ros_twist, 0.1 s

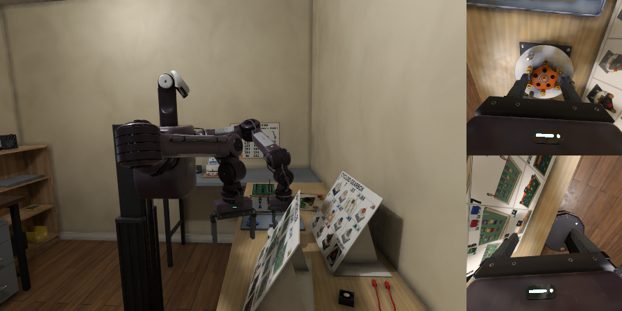R 335 -281 164, 0 0 -100, -92 -40 0, 110. L 507 16 78, 0 0 -100, 100 -1 0, 66. Base. Camera 430 -1085 545, -11 98 -15, 99 11 -3

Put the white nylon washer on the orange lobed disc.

right_twist: {linear: {x: 0.000, y: 0.000, z: 0.000}, angular: {x: 0.00, y: 0.00, z: 0.00}}
right_gripper: {position: 0.110}
left_twist: {linear: {x: 0.002, y: 0.036, z: 0.216}, angular: {x: 0.00, y: 0.00, z: 0.00}}
left_gripper: {position: 0.066}
cmd_vel: {linear: {x: 0.000, y: 0.000}, angular: {z: 0.00}}
